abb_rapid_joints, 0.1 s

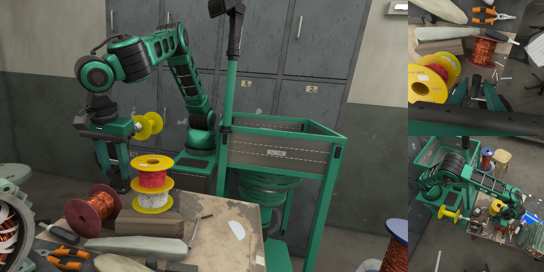R joints -76 40 16 78 45 74 137, 376 538 128, 0 -26 -97, 100 0 0, 44. Camera 46 1025 392, 17 -95 -25, -98 -20 8
MoveAbsJ [-75.6,39.5,16.4,78.3,45.3,74.1,137.3], vmax, fine, tool0;
g_MoveTo 44.1;

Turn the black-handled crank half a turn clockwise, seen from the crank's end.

MoveAbsJ [-79.3,39.0,10.9,74.4,46.1,78.8,134.5], vmax, fine, tool0;
